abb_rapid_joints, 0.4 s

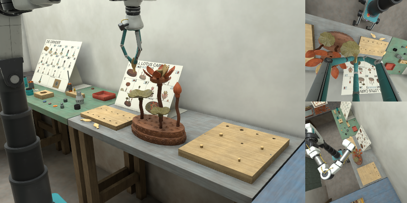R joints 98 73 -98 113 -83 76 142, 449 -252 342, 11 21 -97, 22 95 23, 1, tips 0 -13 199, 4 2 200, -4 1 200. Torso joints 487. Base. Camera -304 -1208 543, 63 71 -31, 74 -68 -4
MoveAbsJ [97.8,72.8,-98.4,112.9,-83.3,75.7,142.3], vmax, fine, tool0;
g_MoveTo 1.2;
Set_thumb [0.0,-12.6,198.5];
Set_index [4.2,1.5,199.9];
Set_middle [-3.6,1.4,200.0];
Set_torso [487.2];
Set_base [0.0,0.0,0.0];

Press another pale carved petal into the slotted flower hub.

MoveAbsJ [97.8,79.3,-94.6,98.0,-74.5,78.7,130.7], vmax, fine, tool0;
g_MoveTo 11.7;
Set_thumb [0.0,-0.5,193.9];
Set_index [-15.0,-8.7,190.4];
Set_middle [15.4,-8.7,190.6];
